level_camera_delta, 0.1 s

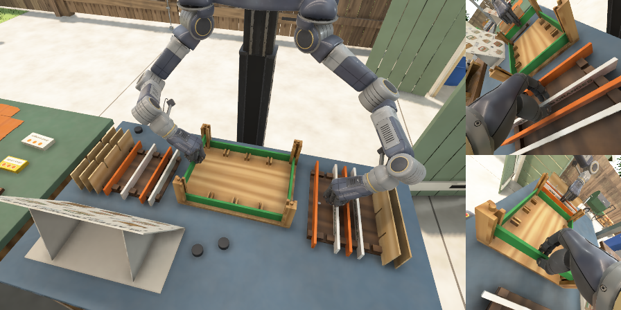R -128 674 615, 6 100 0, 97 -6 -23, 3, tips 15 38 124, 23 56 125, 6 56 124, -10 43 56, -22 41 51. L 349 707 464, 2 100 -1, 97 -3 -25, 14, tips 15 -33 124, 24 -61 125, 6 -61 125, -10 -40 66, -21 -39 59. Base. Camera 749, 1 73 69, 100 -1 0

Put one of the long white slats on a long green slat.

R501527499500500500497t503517494i498490496m500492496r500500500l500500500 L500509500500500500493t500496500i500504500m500504500r500500500l500500500 B500500500
